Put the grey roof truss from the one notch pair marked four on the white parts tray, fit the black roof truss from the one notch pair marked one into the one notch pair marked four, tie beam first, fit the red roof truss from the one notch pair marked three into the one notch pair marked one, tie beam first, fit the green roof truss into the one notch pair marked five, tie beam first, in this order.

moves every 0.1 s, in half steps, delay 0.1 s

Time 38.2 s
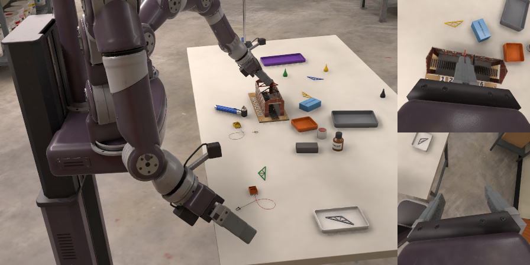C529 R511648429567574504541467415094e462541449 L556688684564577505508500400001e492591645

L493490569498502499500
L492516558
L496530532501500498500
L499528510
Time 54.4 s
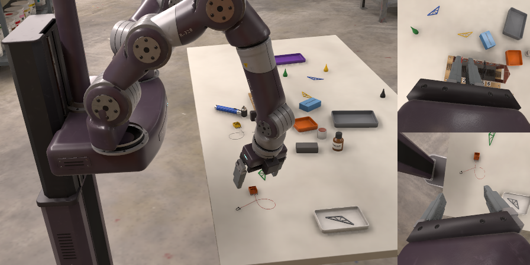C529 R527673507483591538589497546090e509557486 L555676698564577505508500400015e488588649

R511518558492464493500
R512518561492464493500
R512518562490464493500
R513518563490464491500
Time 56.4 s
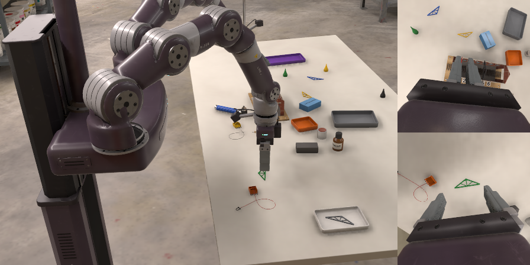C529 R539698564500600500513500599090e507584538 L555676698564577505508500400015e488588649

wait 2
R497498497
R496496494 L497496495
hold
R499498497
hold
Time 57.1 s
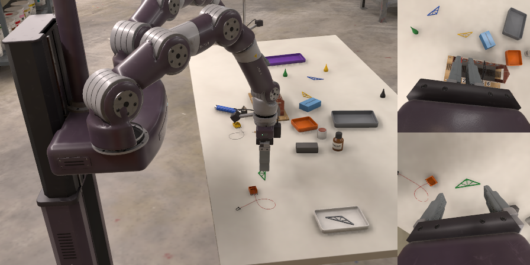C529 R539698563500600500514500599090e508584538 L555675697564577505508500400015e488588649

hold
R499518502500502500500
R500536506
R501544511500502500500
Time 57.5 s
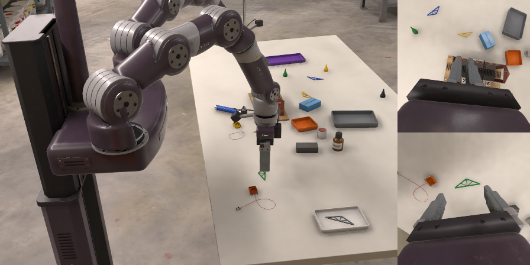C529 R539700564499600500514500599090e508588539 L555676697564577505508500400015e488588649

R501540509
R501532504
R498524499
R498514499
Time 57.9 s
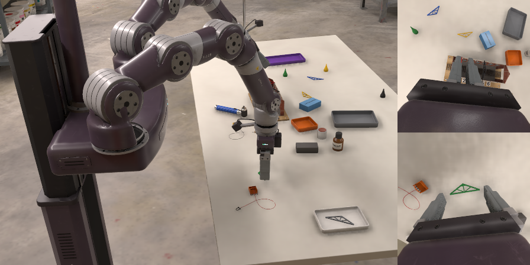C529 R540708566499600499515501599090e509594540 L555676698564577505508500400015e488588649

R498508499
R499504497
hold
hold
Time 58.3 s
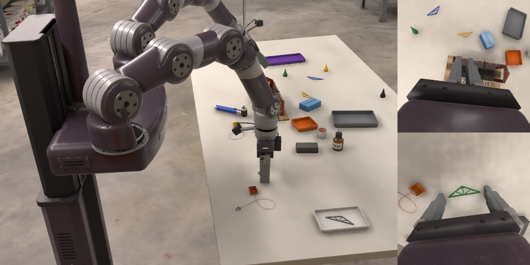C529 R540710566500600500515500599090e509596540 L555676697564577505508500400015e488588649

hold
R499500497
R499500497500502500496
hold
R499500497498500499496
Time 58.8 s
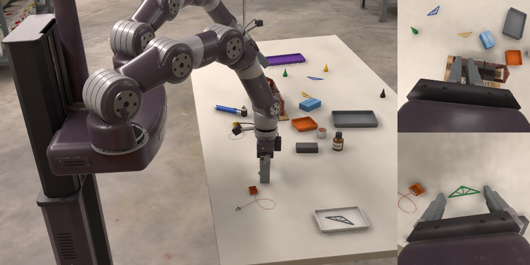C529 R540710566500600500515500599086e509596540 L555676697564577505508500400015e488588649

hold
R499500497500500500496
hold
R497500497500500500496
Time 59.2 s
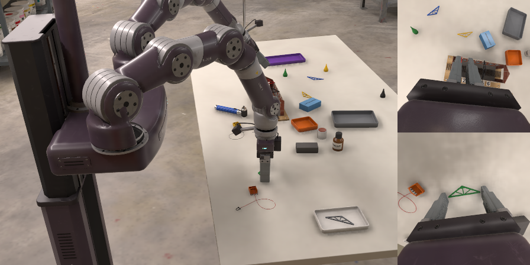C529 R540710566500600500515500599078e509596540 L555676697564577505508500400015e488588649

hold
R497500497498500499496
hold
R497502497
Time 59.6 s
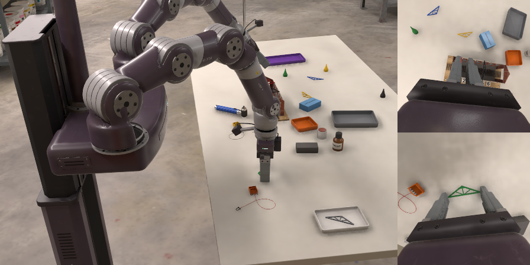C529 R540710566500600500515500599075e509596540 L555676697564577505508500400015e488588649

hold
hold
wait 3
R499470497 L491490476496500501515
R499438497 L485482455489500501500
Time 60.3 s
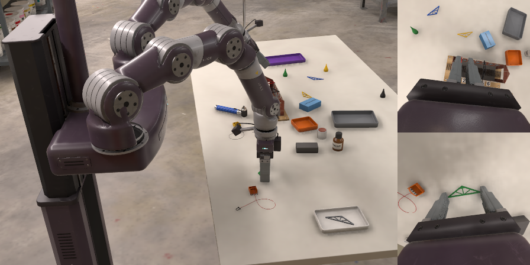C529 R540710566500600500515500599074e509596540 L555676697564577505508500400015e488588649

R499420502500502500500 L482474444487500502500
R497426503501504503500 L482474444486502504500
R496440511505510504500 L484476445484502503500
R497458522511520506500 L484480445484502503500
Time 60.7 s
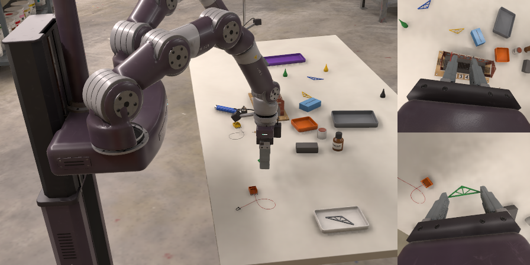C529 R539695566500600501517499599074e507582538 L552671686563578497508490401030e487578645

R498472533514526509500 L484478445484500503500
R499480537516530509500 L482476444484500503500
R497484537518532510500 L482476444484502503500
R496484539518532510500 L482478444484502503500
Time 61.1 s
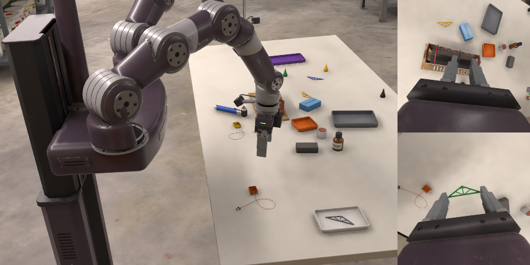C529 R539690573495599511536492593074e507581538 L549667675561579489508480402030e486570642

R496482539518530510500 L482478444486502504500
R496484539517530512500 L482476444484502503500
R498482539519530512500 L482476444484500503500
R496482539519530514500 L484478445484500503500
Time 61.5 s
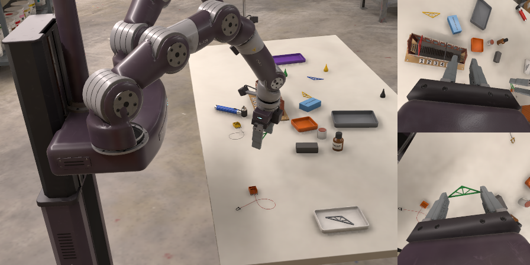C529 R539687582490597524557485581074e507581538 L545663665559578481508470405030e485564638

R496482539519530514500 L484478445484502503500
R495484541519530514500 L482476444484502503500
R497484541519530514500 L482476444484502503500
R495482541518530516500 L482476444486502504500
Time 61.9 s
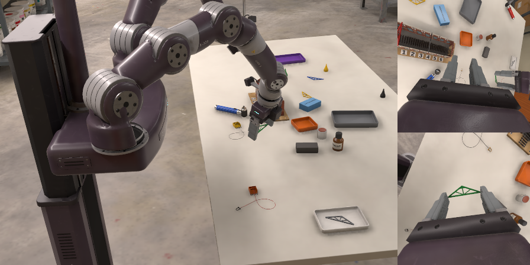C529 R538684589488592537572483567074e507582537 L543659655557577473509462408030e484560635

R495482541517528518500 L482478444484500503500
R496484539517528518500 L482478444485500501500
R495484541519528519500 L484478445485502501500
R495482541519528519500 L485480447486502504500
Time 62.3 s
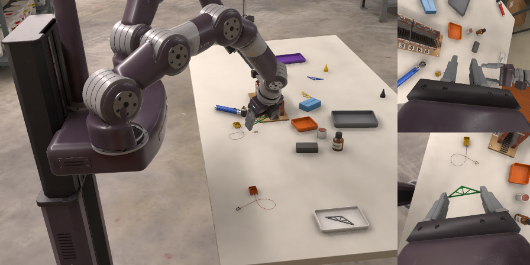C529 R538681599485584552588487546074e508584538 L539654642556575465510452413030e482554630

R497482541517526518500 L489492455489502503500
R497482541517526518500 L495504465
R495484542519526521500 L500516473496500501500
R495484541519526521500 L503524478
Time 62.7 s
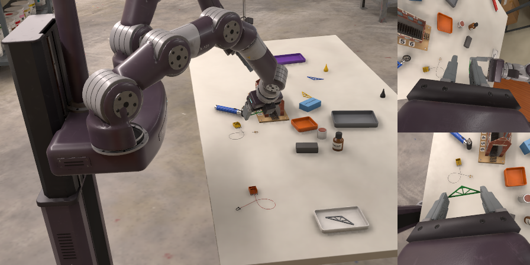C529 R537677607485576563595494530074e508586539 L538654635554574460510447416030e482553628

R497482541519526521500 L504526480500500500500
R495482542519526521500 L504524482
R495482542518524523500 L501522484
R496484539517522520500 L498516487
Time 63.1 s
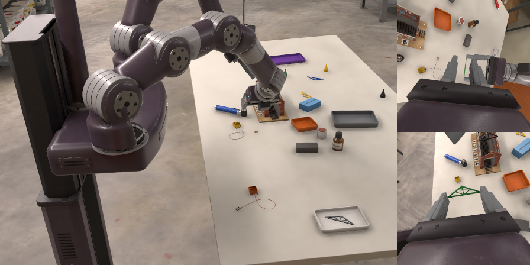C529 R537674616487565575599507512074e507588540 L539659631554573459510446417030e485556628

R497488524513514512500 L497510489
L497508491
hold
hold
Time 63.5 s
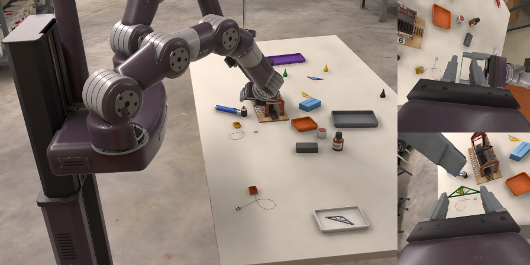C529 R537672622489557581599516502074e506591542 L539662629554573459510446417030e486558629

R499498497
hold
L497500497
L495510490496500501500
L493520483491498501500
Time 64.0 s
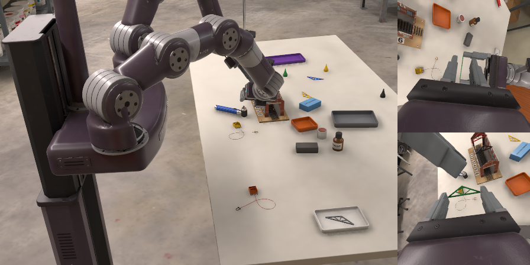C529 R537672622489557581599516502074e506591542 L539663628554573458510445417030e486559629

L492526480491498501500
L490526480494498500500
L490524480
L492522480
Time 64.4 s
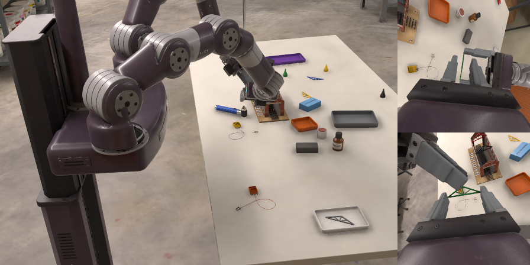C529 R537672622489557581599516502074e506591542 L537668625554571455512441420030e488563631

L495516484
L497508491
L497502495
hold
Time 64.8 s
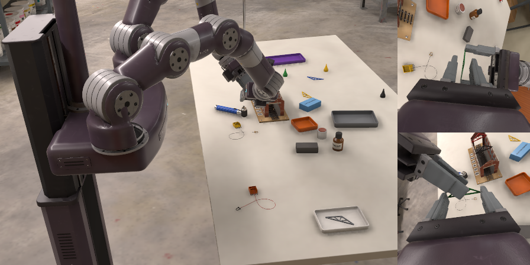C529 R537672622489557581599516502074e506591542 L537672622554571455512441420030e489565631

hold
L499498497500500500470
hold
hold
hold
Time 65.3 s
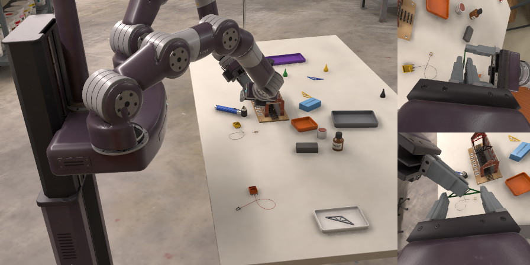C529 R537672622489557581599516502074e506591542 L537672622554571455512441420001e489565631

hold
hold
R497498497500500500517
hold
hold
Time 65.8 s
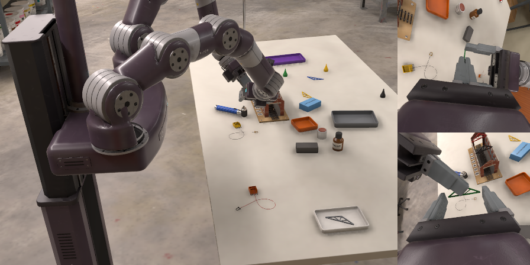C529 R537672622489557581599516502092e506591542 L537672622554571455512441420001e489565631

hold
R500488485
R504470461
R506460437 L505498516507500498500
R503464423 L521498553522500497500
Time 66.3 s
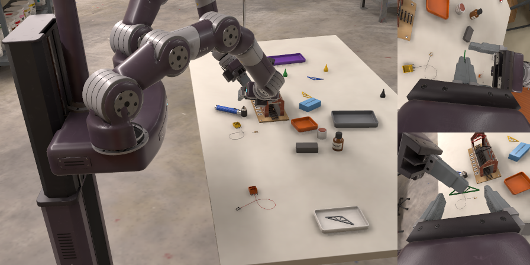C529 R537670618489557581599516502091e507587540 L537672622554571455512441420001e489565631

R500478416 L535500581533500494500
R500490410 L538506590538500493500
R498496426 L538510590538500491500
R498498461 L538512590538498491500
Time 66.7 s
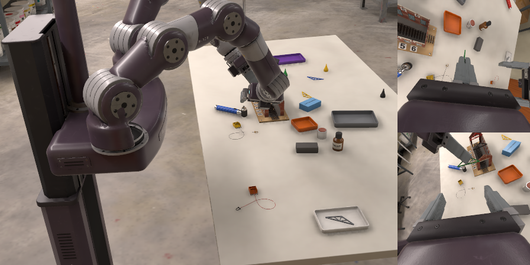C529 R538665599490557581599516502091e510577528 L544673639557577472509460409001e490567632

R495498488 L538516592538498491500
L539522594538498493500
L537526589538498493500
L533530580536500493500
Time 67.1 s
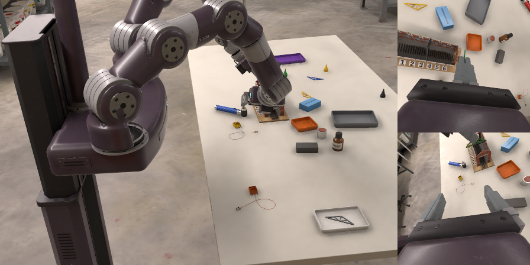C529 R538665597489557581599516502091e510576528 L552677656561578490508482402001e491573634

L523538558527500494500
L512544529514498496500
L502540507
L498526499
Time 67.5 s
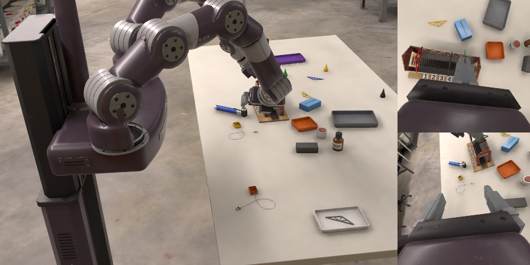C529 R538665597489557581599516502091e510576528 L557686669564577504507499400001e494585637

L496512499
hold
L499498497
L499498497
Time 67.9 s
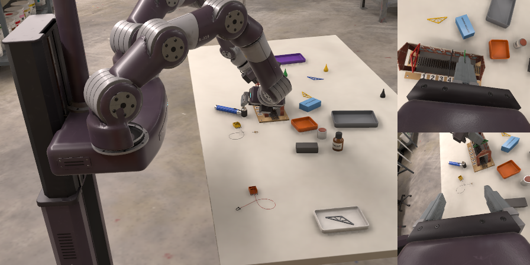C529 R538665597489557581599516502091e510576528 L557689669564577504507499400001e494587637

hold
L498500499502500501507
L498504499
L498506499
L498504499
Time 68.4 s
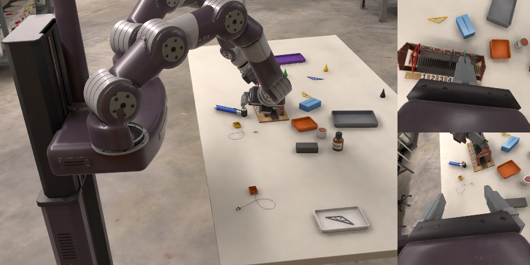C529 R538665597489557581599516502091e510576528 L557690669564577505507500400002e494588637

hold
L497500497
L497502497
hold
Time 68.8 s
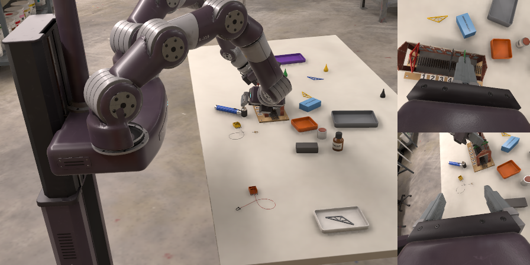C529 R538665597489557581599516502091e510576528 L557691669564577505507500400002e494589637

L499502497
L499502497
L499502497
hold
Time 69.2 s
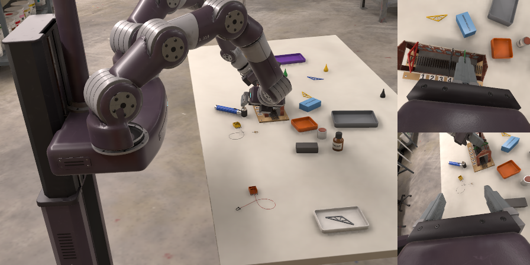C529 R538665597489557581599516502091e510576528 L557692669564577505507500400002e494590637

L497502497
hold
hold
L497502497500498500490
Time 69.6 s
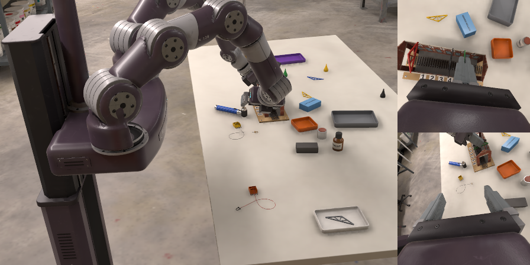C529 R538665597489557581599516502091e510576528 L557692669564576505507500400002e494590637

hold
hold
L498502499
hold
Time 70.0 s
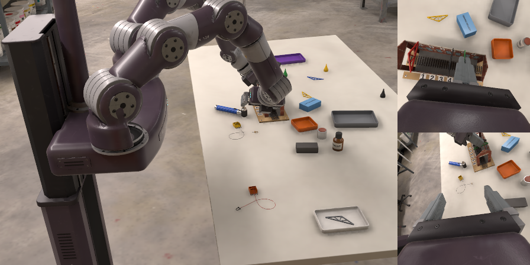C529 R538665597489557581599516502091e510576528 L557692669564576505508500400001e494590637

L497500501
L497502501
L497502501
hold
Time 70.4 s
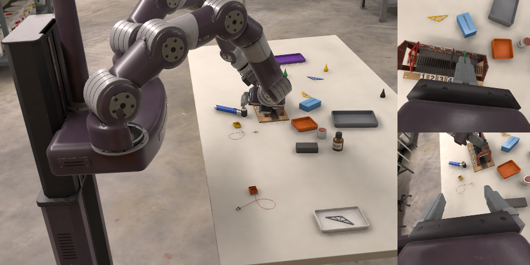C529 R538665597489557581599516502091e510576528 L557692669564576505508500400001e494590638

L497500501
hold
L497502503
L499498502500500500500
L499496502
